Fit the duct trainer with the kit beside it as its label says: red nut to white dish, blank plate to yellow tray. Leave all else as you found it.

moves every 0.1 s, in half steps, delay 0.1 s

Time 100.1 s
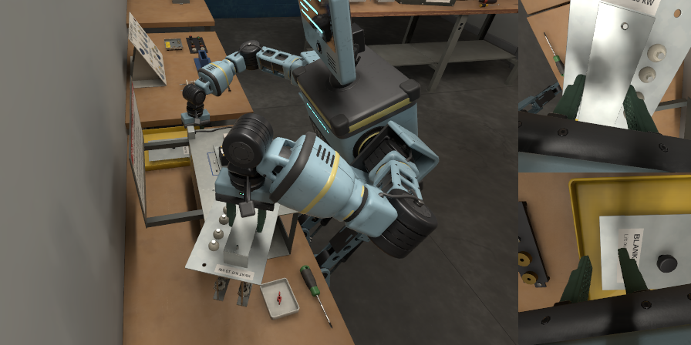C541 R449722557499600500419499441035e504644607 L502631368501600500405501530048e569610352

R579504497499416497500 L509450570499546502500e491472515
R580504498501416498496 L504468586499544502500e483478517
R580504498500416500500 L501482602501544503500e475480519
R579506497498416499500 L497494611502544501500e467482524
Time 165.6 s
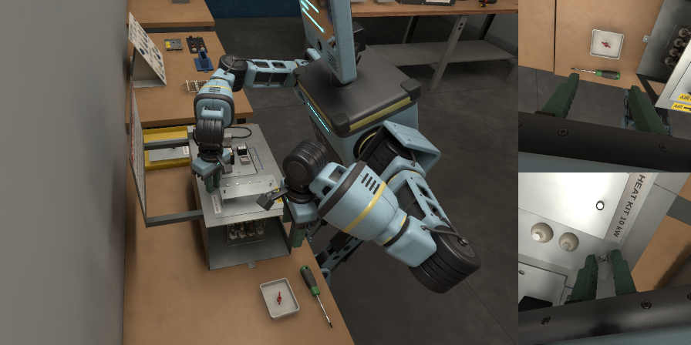C541 R475684442500600501453500412019e484625518 L527655379499600501475499597064e592627343

R500500500498382499500
R502500501500382500500
R500500500500382500500e499506502
R500500500500386500500
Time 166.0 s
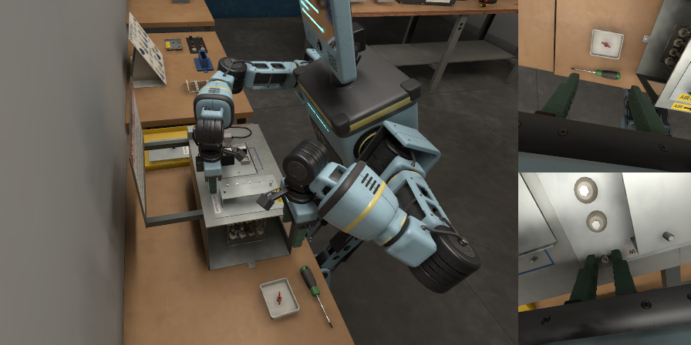C541 R475684442500600500528500404019e484627519 L527655379499600501475499597064e592627343

R500500500500414500500
R500500500500450500480
R500500500500496500500
R500500500500538500500e501494503
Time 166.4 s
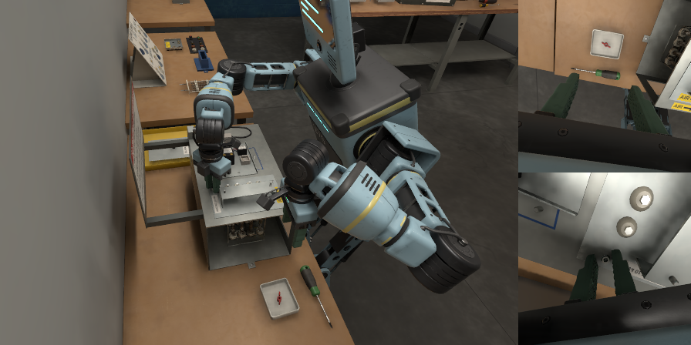C541 R475684442500600500580500440010e484628518 L527655379499600501475499597064e592627343

R497500501500578500500
R497500501500606500500e502486501
R497500501502618501500
R497500501502620501500
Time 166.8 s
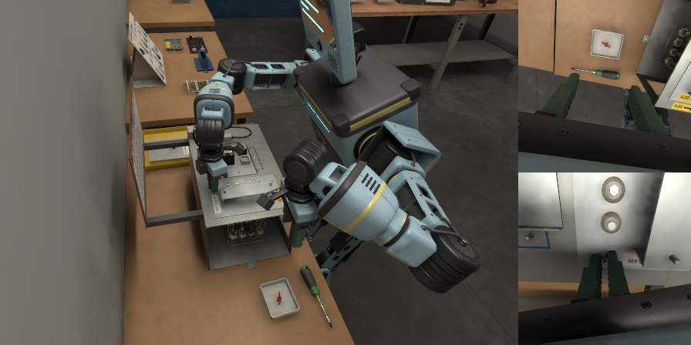C541 R475684442500600500530500405009e484626518 L527655379499600501475499597064e592627343

R497500501502620501500e502490501
R497500501502620501500
R497500501502620501500e504484497
R497500501502620501500
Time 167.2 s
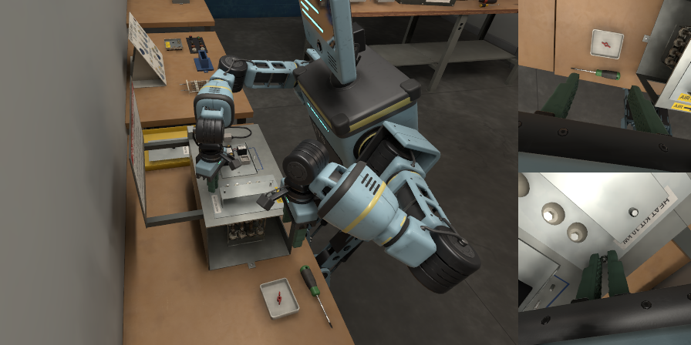C541 R475684442500600500445500417009e485624518 L527655379499600501475499597064e592627343

R497500501502620501500e504486497
R497500501502620501500
R496500500502622501500e504486495
R496500500502620501500
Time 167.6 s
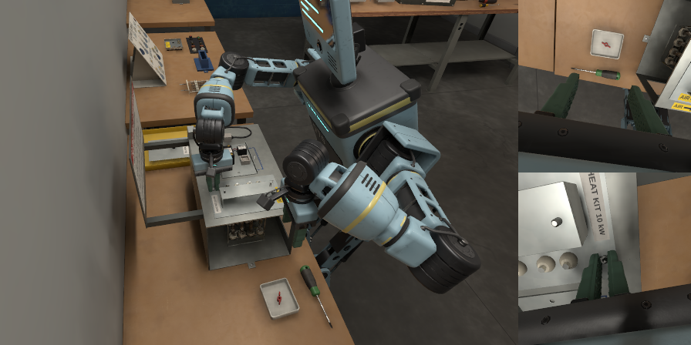C541 R475684442500600500402500480009e485622518 L527655379499600501475499597064e592627343

R496500500501620503500e505482498
R496500500501620503500
R496500500501620503500e507478494
R496500500501620503500
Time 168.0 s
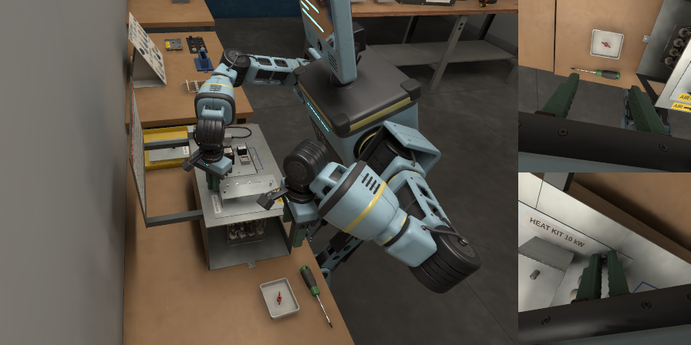C541 R475684442500600500431500572009e486618517 L527655379499600501475499597064e592627343

R496500500501620503500e506482496
R495500502500620500500e509478495 Le502494501
R495500502500620500500
R495500502501620503500
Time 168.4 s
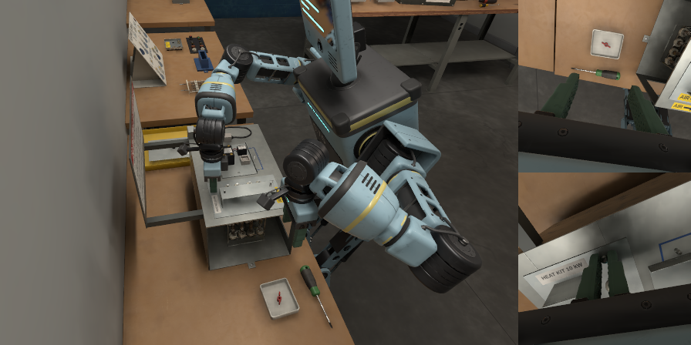C541 R476684442501600500513500599009e488614516 L527655379499600501475499597064e592627343

R495500502501620503500e511476490
R495500502502616501500
R495500502502594501500
R495498502502560501510
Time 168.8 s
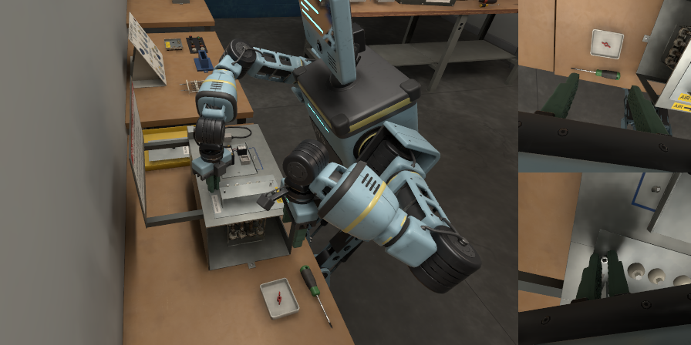C541 R476684442501600500583500556009e490610515 L528655379499600501475499597064e592627343

R495498502502512501500
R497498501500466500500e501498498
R500500500500424500500
R503500499499396502500
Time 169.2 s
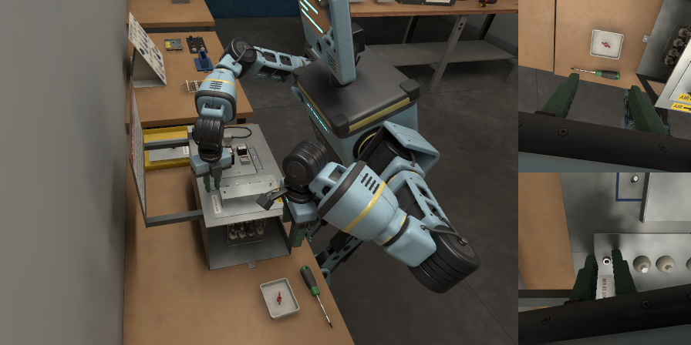C541 R474684442500600500581500558019e490610515 L527655379499600501475499597064e592627343

R502502501500384500500e490520507
R500500500500382500500
R500500500500382500500
R500500500500382500500e491518505
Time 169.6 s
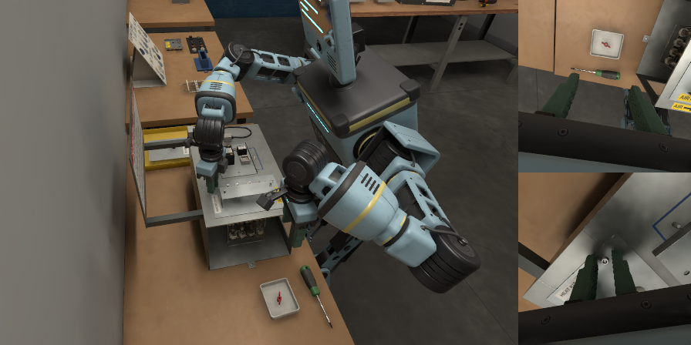C541 R475684442500600500509500600019e487616517 L527655379499600501475499597064e592627343

R500500500500380500500
R500500500498380499500e494514504
R500502500501382498500
R500500500500382500500 L502504501500498500500
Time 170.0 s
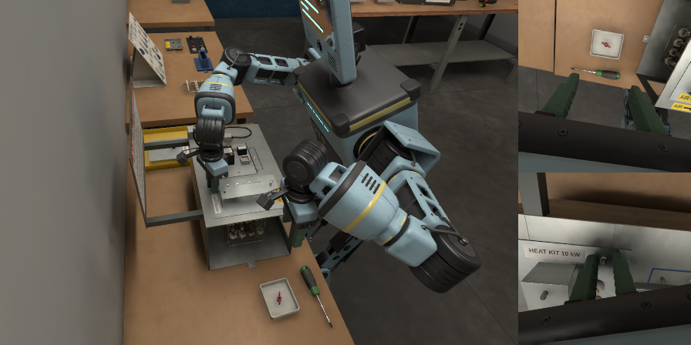C541 R475684442500600500435500576019e486618518 L527655379499600501475499597064e592627343

R500502500500382500500e496516505 L508522502498484499500
R500500500500382500500 L517542506496468498496
R501500498500380500500e498510504 L528570511496446498500
R500500500500382500500 L538592513495430497500
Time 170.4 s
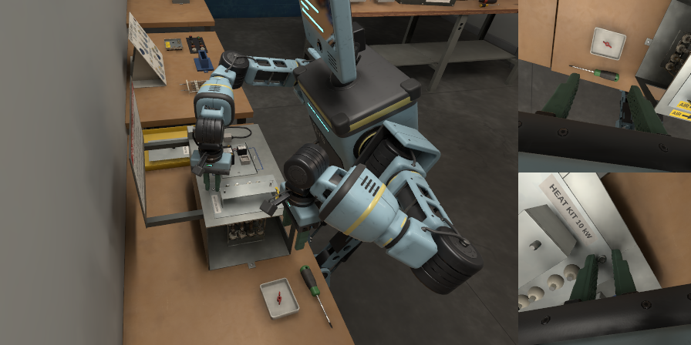C541 R475684442500600500401500487019e485622518 L530662380500600499459501591060e595630343

R500500500500382500500e498508499 L544604514494422495500
R500500500498382499500 L546606515494418495495
R500500500498382499500 L545608517495418496500
R500502500500380500500e498510499 L545608517498418495500
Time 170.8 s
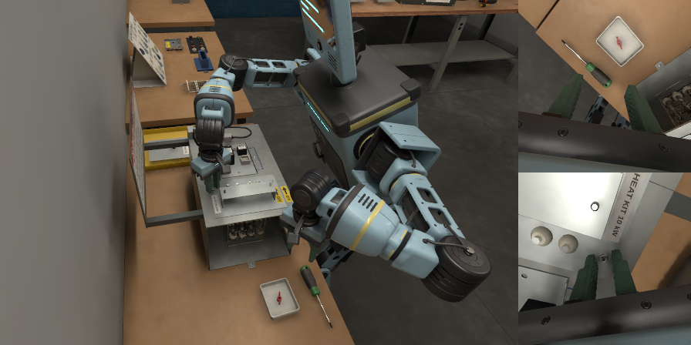C541 R475684442500600500448500415019e484626519 L539685383505600496415506552055e602636343

R500500500500380500500 L545608517499416493500
R501498498500382500500e500506500 L544606518499418493495
R500500500500382500500 L540602519501424494500
R500500500500386500500e500506500 L536594517500434496500
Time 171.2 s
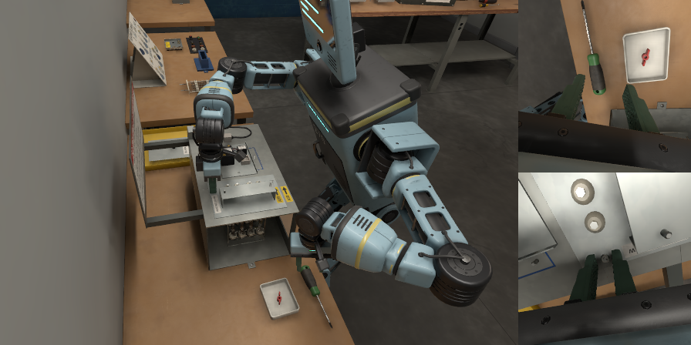C541 R475684442500600500534500406019e484627518 L549709387511599501401511494050e605640343

R500502500500410500500 L526574510500458496500
R500500500498438499500 L514550504501482498500
R500502500498468499500 L505526503500494500500
R500500500500490500500
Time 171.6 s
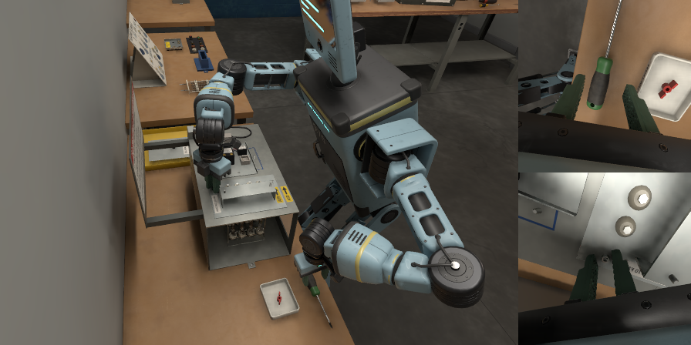C541 R475684442500600500579500439019e484628519 L553723388513599504406514468050e605642343

L500500500
R500500500
hold
hold
R500500500500516500480
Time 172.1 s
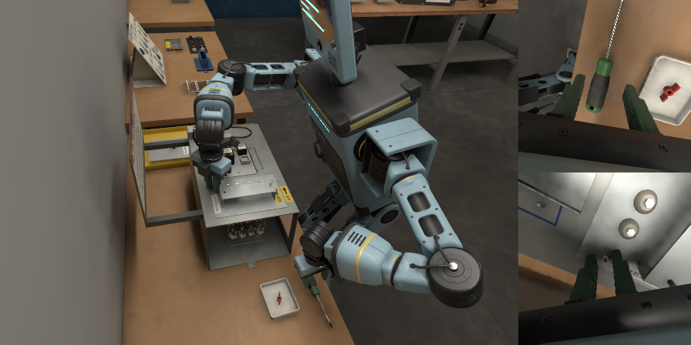C541 R475684442500600500582500443019e484629519 L553724388513599504406514467050e605642343

R503500499500538500500e501492498
R503500499500572500500
R500500500500602500500
R500500500500616500500e501492498
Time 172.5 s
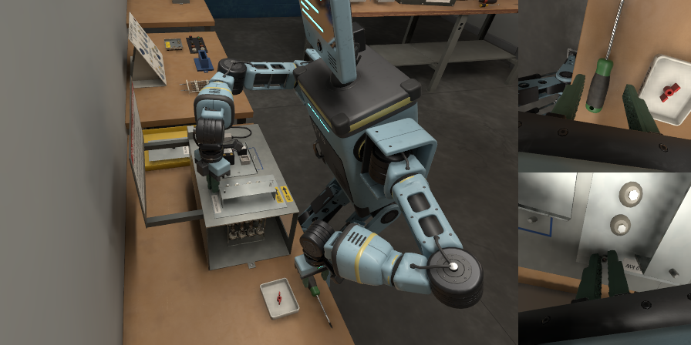C541 R475684442500600500553500415009e484628519 L554724388513599504406514467050e605643343

R500500500502618501500
R500500500502618501500e504484497
R500500500502618501500
R500500500500618500500
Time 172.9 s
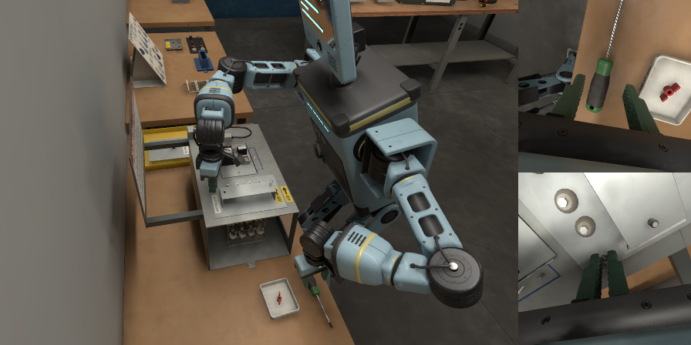C541 R475684442500600500479500402009e484626518 L553724388513599504406514467050e605643343

R500500500500620500500e502490501
R498500499500620500500
R498500499500618500500e504482495
R498500499500618500500
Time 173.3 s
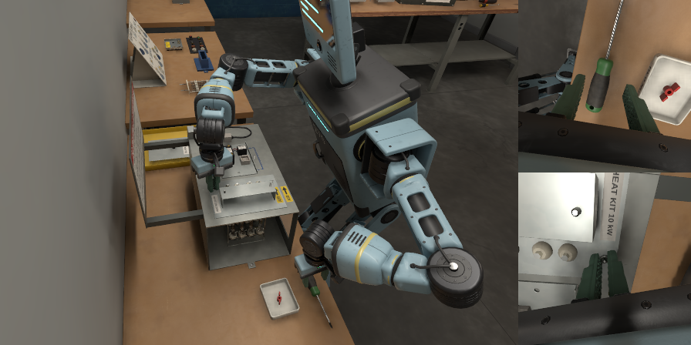C541 R475684442500600500410500456009e485624518 L553724388513599504406514467050e605643343

R498500499500618500500
R498500499500620500500e504484495
R498500499500620500500
R496500498502618501500e508480493
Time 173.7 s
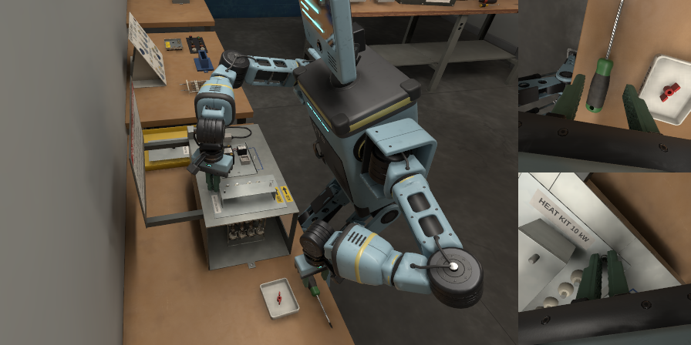C541 R475684442500600500414500552009e486619518 L554724389513599504406514467050e605643343

R496500498502618501500
R496500498500620500500
R496500498499620502500e505484498 L500502500500500500495
R496500500499618502500e508476497 L501520503
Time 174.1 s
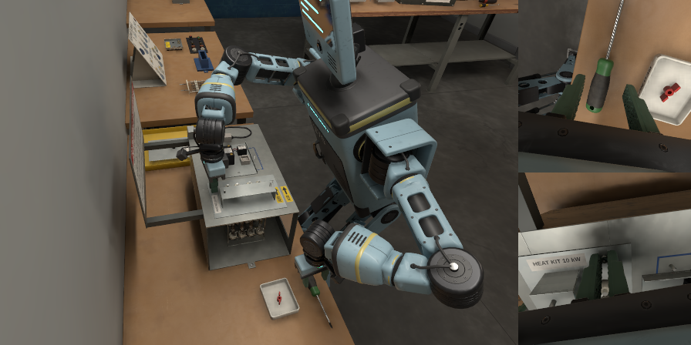C541 R476684442501600500487500599009e487616517 L554724388513599504406514467049e605643343

R496500500502618501500 L504540506502502501497
R496500500502618501500e511478490 L507554508
R496500500501614503500 L507558508500502500500
R496500500499586502500 L506548505
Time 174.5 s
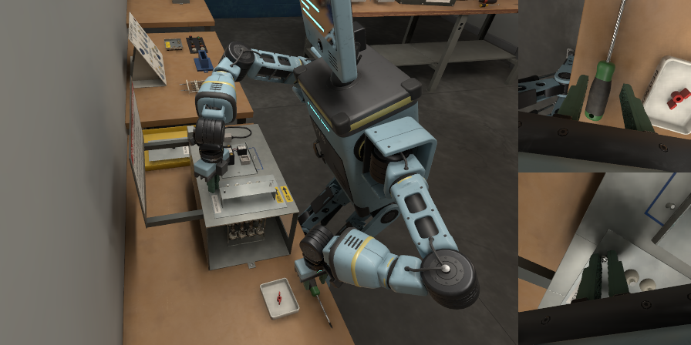C541 R476684442501600500560499580009e489613515 L554731390513599505406514468042e602644343

R496500500499554502500 L504532502
R497500501499526502500 L502516501
L500506500
hold
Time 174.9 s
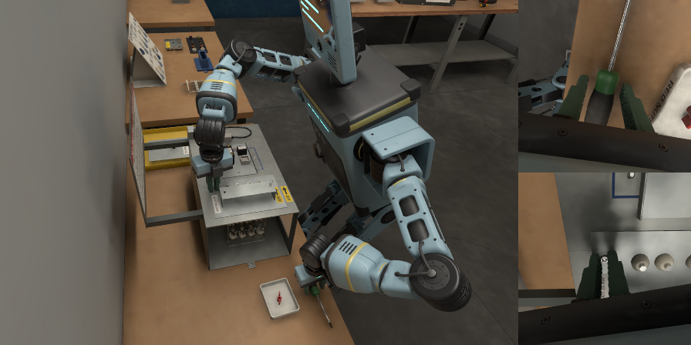C541 R475684442500600500589500545009e490610515 L556739390513599505406514469042e599647343

hold
R495498502502482501510 L500500500500500500460
R495498502502460501500e499504497 L500500500500500500460
R497500501500428500500 L498500499500500500462
